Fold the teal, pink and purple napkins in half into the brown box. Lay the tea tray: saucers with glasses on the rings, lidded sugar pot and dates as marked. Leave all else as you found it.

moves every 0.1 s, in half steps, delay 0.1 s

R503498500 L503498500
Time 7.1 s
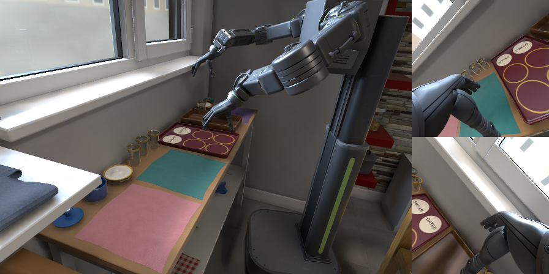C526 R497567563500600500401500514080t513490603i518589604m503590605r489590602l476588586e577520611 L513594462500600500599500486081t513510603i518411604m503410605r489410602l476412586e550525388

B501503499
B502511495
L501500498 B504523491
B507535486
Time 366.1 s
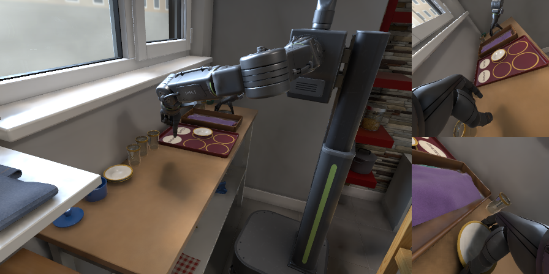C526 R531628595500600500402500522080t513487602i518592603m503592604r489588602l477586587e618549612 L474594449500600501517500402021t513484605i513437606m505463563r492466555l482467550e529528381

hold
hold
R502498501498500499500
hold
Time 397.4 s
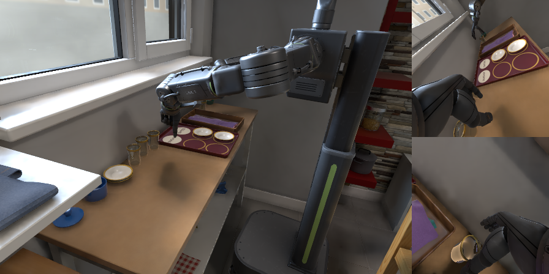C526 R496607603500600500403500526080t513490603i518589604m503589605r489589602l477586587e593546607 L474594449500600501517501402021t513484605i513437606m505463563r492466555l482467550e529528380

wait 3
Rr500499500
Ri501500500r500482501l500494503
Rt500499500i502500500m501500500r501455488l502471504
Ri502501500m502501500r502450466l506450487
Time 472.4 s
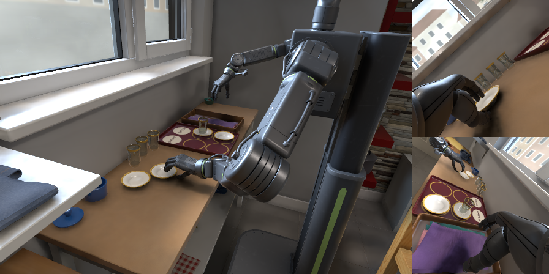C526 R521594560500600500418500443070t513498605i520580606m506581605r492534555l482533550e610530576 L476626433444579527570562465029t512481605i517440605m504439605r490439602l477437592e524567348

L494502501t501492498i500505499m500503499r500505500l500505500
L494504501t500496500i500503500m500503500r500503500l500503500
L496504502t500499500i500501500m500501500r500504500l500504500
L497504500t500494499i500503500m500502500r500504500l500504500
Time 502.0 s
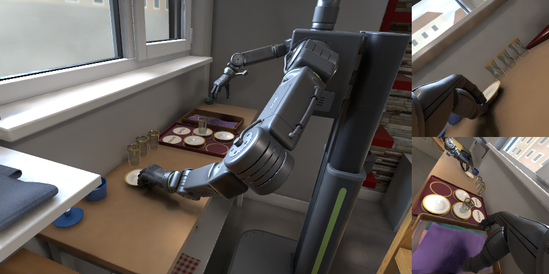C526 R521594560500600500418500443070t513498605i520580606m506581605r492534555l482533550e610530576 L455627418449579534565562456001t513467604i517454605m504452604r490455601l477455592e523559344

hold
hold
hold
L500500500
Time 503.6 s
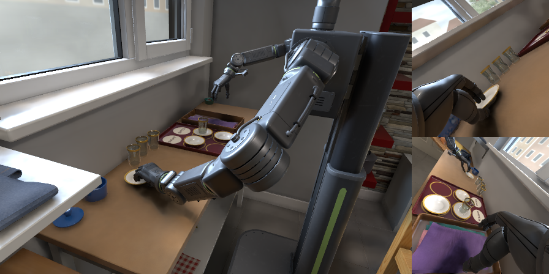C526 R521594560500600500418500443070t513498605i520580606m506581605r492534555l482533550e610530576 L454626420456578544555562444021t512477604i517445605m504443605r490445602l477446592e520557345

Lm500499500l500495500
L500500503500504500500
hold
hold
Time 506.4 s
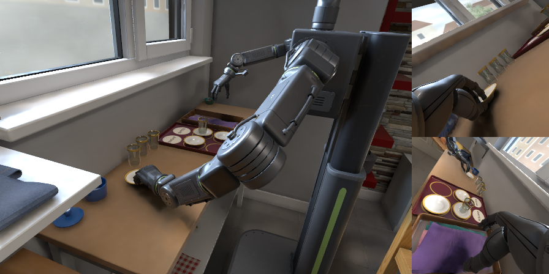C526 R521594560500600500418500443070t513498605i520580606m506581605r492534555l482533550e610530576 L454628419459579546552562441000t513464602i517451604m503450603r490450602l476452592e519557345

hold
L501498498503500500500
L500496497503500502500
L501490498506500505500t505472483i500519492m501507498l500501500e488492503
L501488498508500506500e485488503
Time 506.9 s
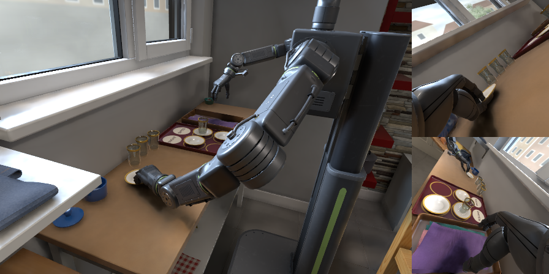C526 R521594560500600500418500443070t513498605i520580606m506581605r492534555l482533550e610530576 L454628419458577547552563442000t513463602i516451604m503450603r490450601l476452592e519557345

L501484498511500509500e484486505
L502484497511498509500i502520491m500508497l501501500e485488506
L502484497513498510500e485488506
L502484497511500509500e485490506
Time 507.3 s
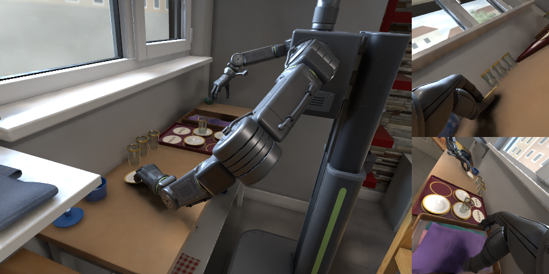C526 R521594560500600500418500443070t513498605i520580606m506581605r492534555l482533550e610530576 L454625419454572551549569446000t513462601i515451605m503452604r490451601l477453592e517555346

L502484497511500509500t504474484i501522490r500502500e488492506
L502482497508500509500e493492502
L504482498508500509500e493494502
L504482498507500508500e494494501
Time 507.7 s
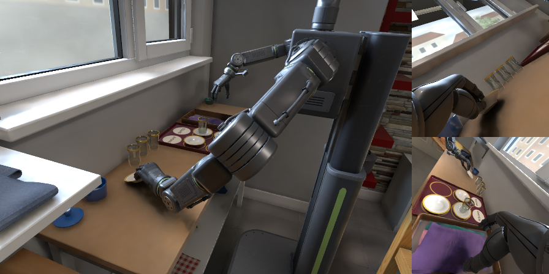C526 R521594560500600500418500443070t513498605i520580606m506581605r492534555l482533550e610530576 L454623419451567555545574450000t513461601i518451605m503451604r489450602l477453592e515553346

L504482498508500506500i498523489m501508496r501504499l500501500e493494502
L504482498508500506500
L503484500508500506500
L503488500
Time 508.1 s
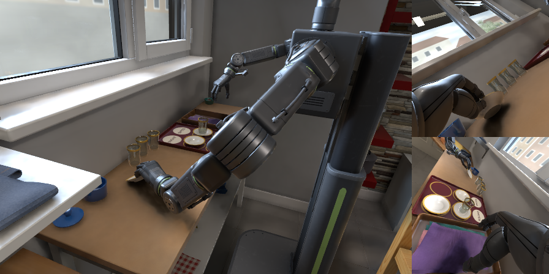C526 R521594560500600500418500443070t513498605i520580606m506581605r492534555l482533550e610530576 L454620419449564557543577453000t514460601i518451606m504451604r490450602l477454592e515552346

Lt503477486i498524487m500509496r500505498
hold
L501496498502500501500
hold
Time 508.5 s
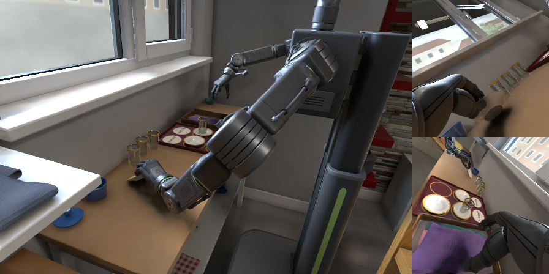C526 R521594560500600500418500443070t513498605i520580606m506581605r492534555l482533550e610530576 L454619419448562559542578454000t514460601i518451606m504452605r490451602l477454592e515552346

hold
hold
L506498502
L509498505
L517496511502502501500
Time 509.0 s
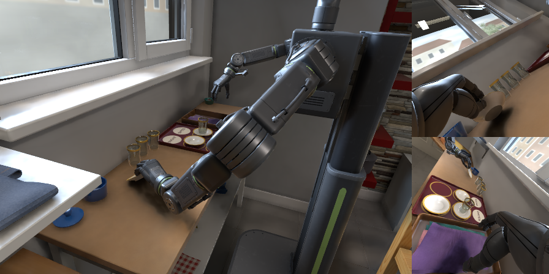C526 R521594560500600500418500443070t513498605i520580606m506581605r492534555l482533550e610530576 L455619419448562559542579454000t514460601i518451606m504452605r490451602l477454592e515552346

L525496514502504504500
L531494519502506504500
L537492524502506504500t502478487m500509495
L539490528505506504500
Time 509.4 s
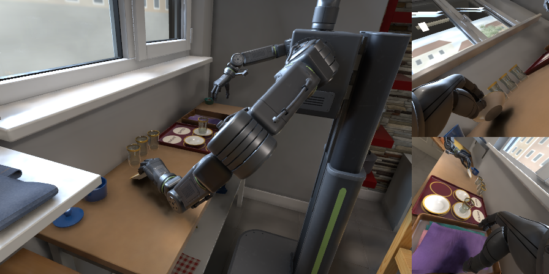C526 R521594560500600500418500443070t513498605i520580606m506581605r492534555l482533550e610530576 L458618421448561560540579454000t514460601i518451606m504452605r490451602l477454592e515553346

L541490529505506504500
L542492530505506504500
L544492532503506502500
L545492533503508502500
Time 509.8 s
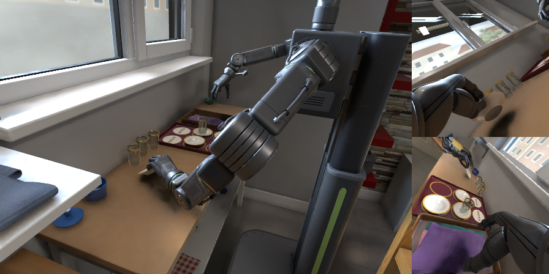C526 R521594560500600500418500443070t513498605i520580606m506581605r492534555l482533550e610530576 L464617426449559563537581455000t514460601i517451606m503452604r490451602l477454592e516554346

L546492536
L549494538502508501500
L552494541502506501500
L554494545502508501500
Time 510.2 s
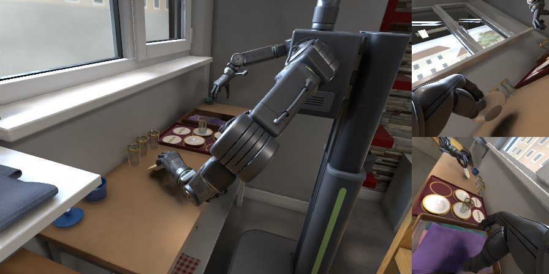C526 R521594560500600500418500443070t513498605i520580606m506581605r492534555l482533550e610530576 L471616432451558565535582454000t514460601i517451606m503452604r490451602l477454592e516555346

L554494545i499525486m501509494r500503499e494510511
L554494545500508500500
L554494545
L554494545500508500500
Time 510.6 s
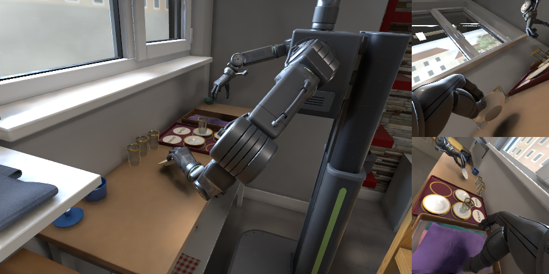C526 R521594560500600500418500443070t513498605i520580606m506581605r492534555l482533550e610530576 L479616439453557567533582453000t514460601i517451606m504452604r489451602l477454592e516556348

L554494545
L555494543500508500500
L555494543t501478488r501504499
L554494545500508500500
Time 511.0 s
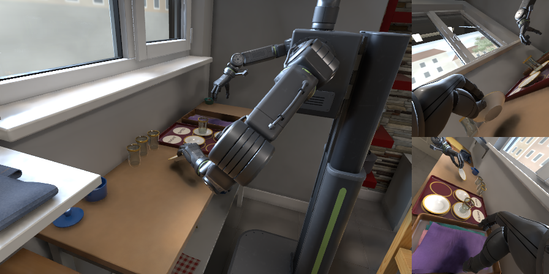C526 R521594560500600500418500443070t513498605i520580606m506581605r492534555l482533550e610530576 L488615446455558568531582452000t514460601i517451606m504452604r489451602l477454592e516559349

L552494543
L552494543502506501500
L551494545502506501500
L550496544502506501500
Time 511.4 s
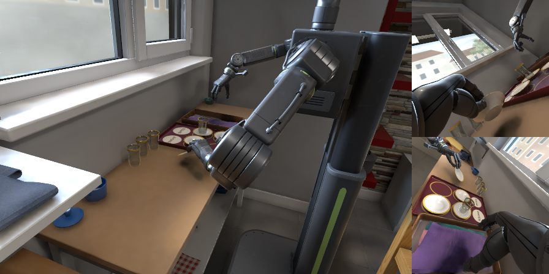C526 R521594560500600500418500443070t513498605i520580606m506581605r492534555l482533550e610530576 L496614453457557570530582451000t514461602i517451606m504452604r490452603l477454592e516563352

L547496544500506500500
L547496544500506500500
L547496544
L548496542500504500500e495528529
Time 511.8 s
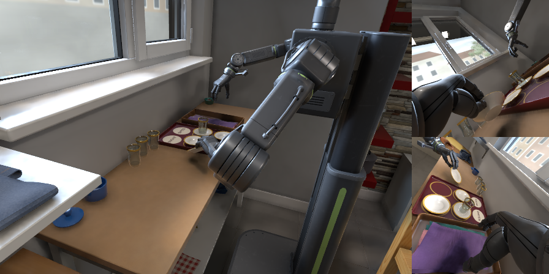C526 R521594560500600500418500443070t513498605i520580606m506581605r492534555l482533550e610530576 L503614460459557571528582450000t514461602i517451606m504452604r490452603l477454592e516568355

L546496541500504500500
L545496543500504500500
L544498542500504500500
L541498539500504500500
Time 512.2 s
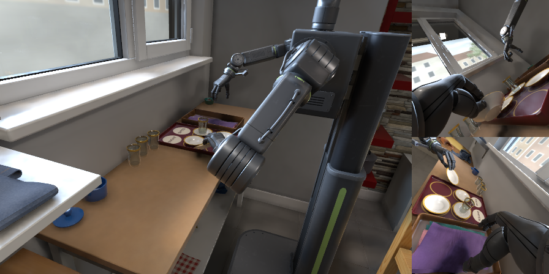C526 R521594560500600500418500443070t513498605i520580606m506581605r492534555l482533550e610530576 L510613467460557572527582449000t514461602i517451606m504452604r490452603l477454592e516572360

L537498537
L533500533
L529500531
L526500528
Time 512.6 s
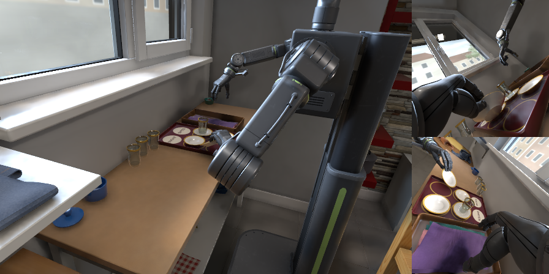C526 R521594560500600500418500443070t513498605i520580606m506581605r492534555l482533550e610530576 L515613472461558572527582449000t514461602i517451606m504452604r490452603l477454592e517577364

L525500527
L523500526
L520500523
L516500518
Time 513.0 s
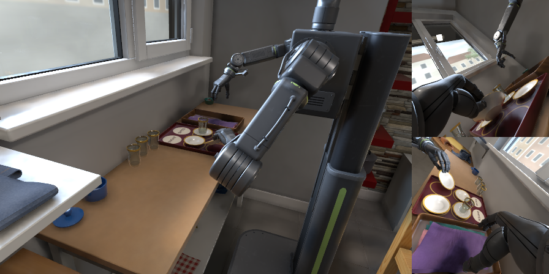C526 R521594560500600500418500443070t513498605i520580606m506581605r492534555l482533550e610530576 L519614477461558572527582449000t514461602i517451606m504452604r490452603l477454592e518580368

L511500511
L508500506t501479488i499526485
hold
hold
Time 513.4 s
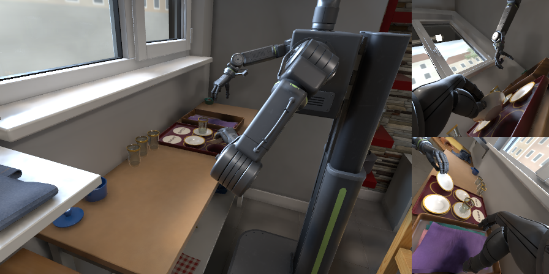C526 R521594560500600500418500443070t513498605i520580606m506581605r492534555l482533550e610530576 L520614479461558572527582449000t514461602i517451606m504452604r490452603l477454592e518581370

hold
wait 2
L501502498
L499504502
L499508504498500499500
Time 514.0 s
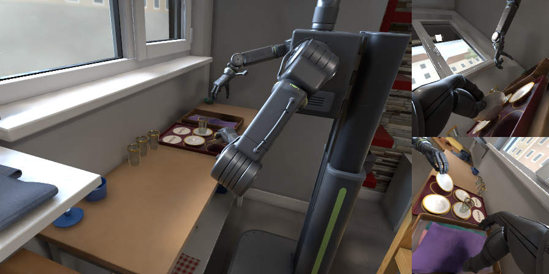C526 R521594560500600500418500443070t513498605i520580606m506581605r492534555l482533550e610530576 L520614479461558572527582449000t514461602i518451606m504452604r490452603l477454592e518581370

L498510506
L499512507
L499512507498500499500e495502514
L499512507
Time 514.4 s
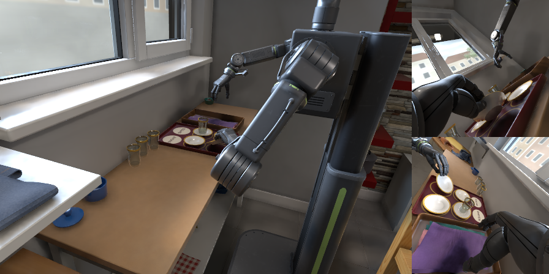C526 R521594560500600500418500443070t513498605i520580606m506581605r492534555l482533550e610530576 L520616481462559572527581448000t514461602i518451606m504452604r490452603l477454592e518582371

L498510506497500498500
L498510506
L499508504
hold
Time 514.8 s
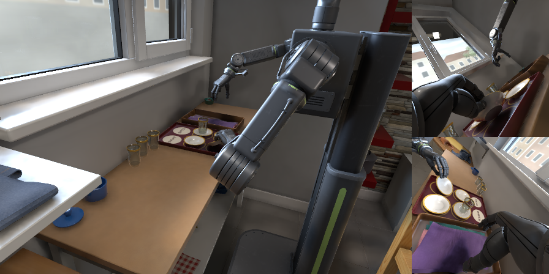C526 R521594561500600500418500443070t513498605i520580606m506581605r492534555l482533550e610530576 L520618482462560571528580447000t514461602i518451606m504452604r490452603l477454592e518582373

hold
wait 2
L500500497498500499500t500486493i499522488m499508496r500503499
L501500496497500498500t499491496i499518491m499506496r500502500
L502502494495500496500t499493497i499515493m500505497
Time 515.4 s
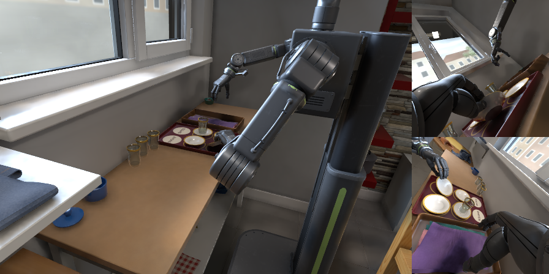C526 R521594560500600500418500443070t513498605i520580606m506581605r492534555l482533550e610530576 L520618482463560570528580447000t513461602i517452605m503452604r490452603l477454592e518583373

L505506494491502495500t500494498i500513494m501503498
L506508492488502493500t500494498i501511495m500502499
L506510492485500493500t500495498i501509496
L506510492485500493500t500495498m500501499
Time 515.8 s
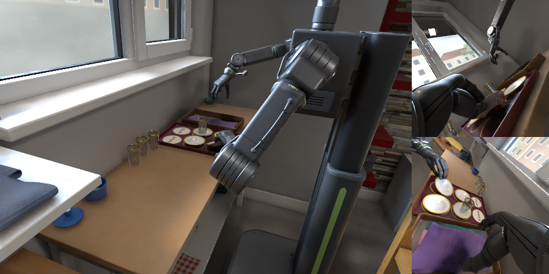C526 R521594560500600500418500443070t513498605i520580606m506581605r492534555l482533550e610530576 L520620481465565568530576443000t513464603i518453605m503452604r490452603l477454592e517582372

L506510492485500493500i499507497
L506510492485500491500m500501500
L503510492485500491500i500506498
L502510494482500491500
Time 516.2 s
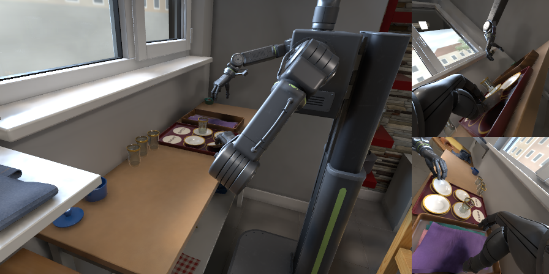C526 R521594560500600500418500443070t513498605i520580606m506581605r492534555l482533550e610530576 L521622480468572561534569436000t513465603i517454604m503453604r490452603l477454592e517581372

L504510495482500491500
L504512495482500491500m501500500
L504512495482500491500
L504512495485500491500
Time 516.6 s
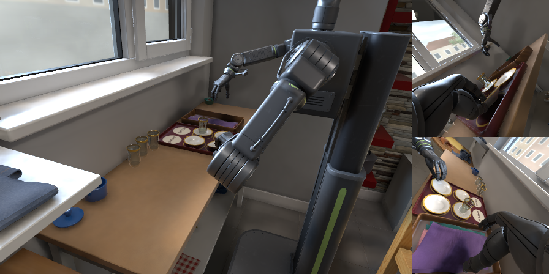C526 R521594560500600500418500443070t513498605i520580606m506581605r492534555l482533550e610530576 L521624479472579554537561430001t513466603i518454605m504453604r490452603l477454592e516581372

L502510497486500492500t501493498
L502508497489500494500
L502504497
hold
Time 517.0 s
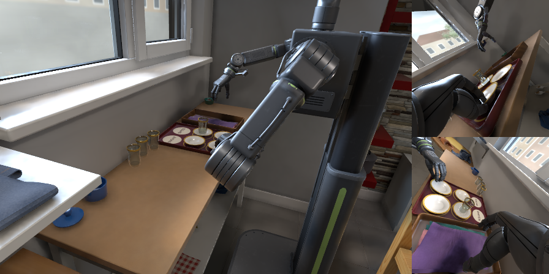C526 R521594560500600500418500443070t513498605i520580606m506581605r492534555l482533550e610530576 L522625479474584549539555426002t513468604i518454604m504453604r490452603l477454592e515580373

Lt500491497i499505498
hold
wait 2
L500500497
hold
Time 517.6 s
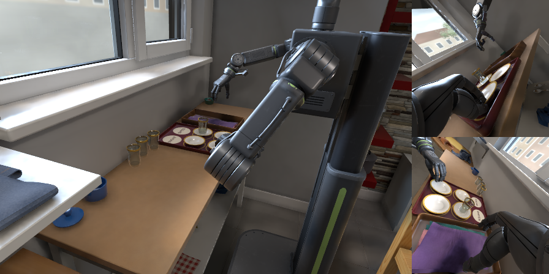C526 R521594561500600500418500443070t513498605i520580606m506581605r492534555l482533550e610530576 L522625479475584548539555426002t513467604i517454604m504453604r490452603l477454592e514580373

L497500498
L495500496
L494500495
L494502495
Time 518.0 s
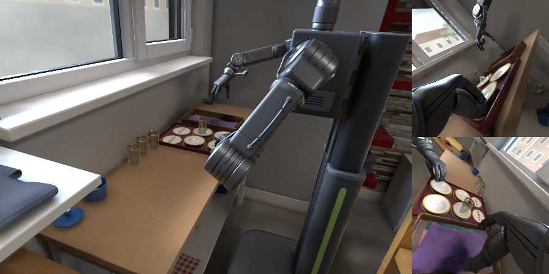C526 R521594560500600500418500443070t513498605i520580606m506581605r492534555l482533550e610530576 L521626479475584548539555426002t513468604i517454604m504453604r490452603l477454592e514580373

Lt501490496i500504498r500501500
L497500498
hold
hold
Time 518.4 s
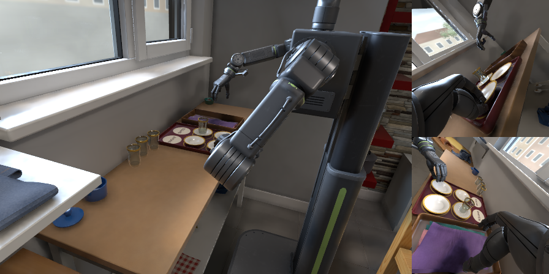C526 R521594560500600500418500443070t513498605i520580606m506581605r492534555l482533550e610530576 L521626479475584548539555426002t513467604i517453604m504452604r490452603l477454592e514579373

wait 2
L500498500t500493497i500503499
L499498502t500498499i500501500r500501500
L496496505t500501500i500499500m500499500r500499500l500499500
L498494506498500499500t500501500i500498500m500498500r500498500l500498500
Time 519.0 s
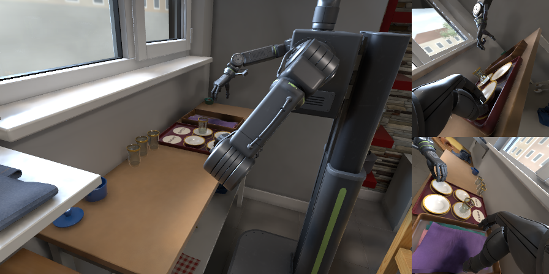C526 R521594560500600500418500443070t513498605i520580606m506581605r492534555l482533550e610530576 L520625479475584548539555426004t513469604i517453604m504452604r490452604l477454592e514579373

L499494504497500498500t500499500i500499500m500499500r500499500l500499500
L500494503495500496500t500500499i500499500m500499500r500499500l500499500
L500494500492500497500t500502500i500497500m500497500r500497500l500497500
L500494500491500495500t500511500i500491501m500491501r501492499l499489500
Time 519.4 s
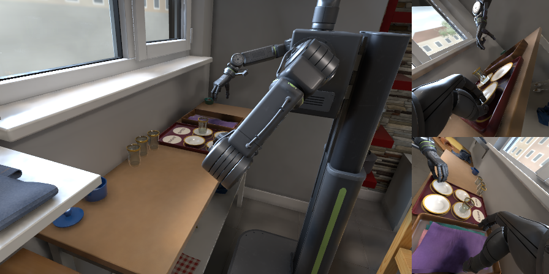C526 R521594560500600500418500443070t513498605i520580606m506581605r492534555l482533550e610530576 L520625480476585546540552425006t513469604i517451604m504450604r490450603l477452592e513579374

L501492498491500495500t500506501i500496501m500497501r500495499l499492500
L500488500489500494500t500508501i500492501m500493501r500492499l500492500e477486513
L501482498488502493500t500503500i500497500m500498500r499497500l501495500
L500470497486504492500t500508500i500491500m499492500r500493500l501491500
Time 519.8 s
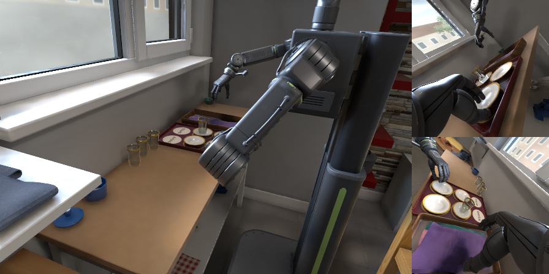C526 R521594560500600500418500443070t513498605i520580606m506581605r492534555l482533550e610530576 L520623480478588542541547422024t513479605i517443605m504443605r490441602l477442592e510577375

L502462497483506492500t500501500i500499500m499499500r500499500l500498500
L501462496485504493500t500506500i500495500m500494500r500495500l500494499
L502468497488504496500i500496500r500496500
L502478497492502497500
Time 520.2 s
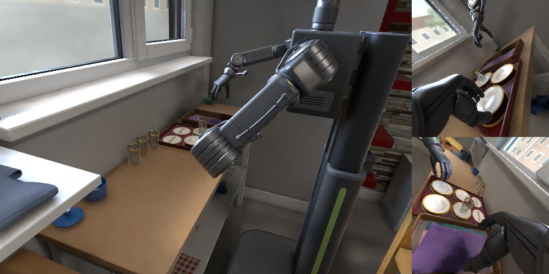C526 R521594561500600500418500443070t513498605i520580606m506581605r492534555l482533550e610530576 L520618479483592535541539418035t513484605i517437605m504437605r490436603l477435592e506573377

L502488497m500498500l500498500
Lt500501500
hold
hold
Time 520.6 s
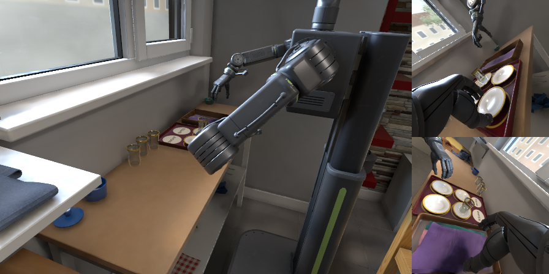C526 R521594560500600500418500443070t513498605i520580606m506581605r492534555l482533550e610530576 L520617479484593533541537417039t513486604i517435605m504435605r490435603l477433592e505572377

L491492498497502500500t500502500i500498500m500499500r500498500l500499500
L481486498493504502500t500503500i500497500m500497500r500497500l500498500
L458472498487506507500t500505500i500495500m500495500r500495500l500496500
L441460497480508512500t500502500i500498500m500498500r500498500l500498500e451434515
L426450498473510515500t500506500i500494500m500494500r500494500l501496500
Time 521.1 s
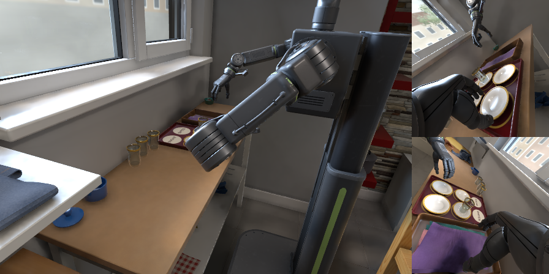C526 R521594560500600500418500443070t513498605i520580606m506581605r492534555l482533550e610530576 L517615479483594530538534414046t513490604i517431605m504431605r490431603l477430592e501567378

L416444498471512515500t500503500i500498500m500498500r500498500l500498500
L412442500469514517500t500507500i500493500m500493500r500493500l500496500
L409444500471512518500t500502500i500498500m500498500r500498500
L405452505472512519500t500507500i500493500m500493500r500493500l500495499
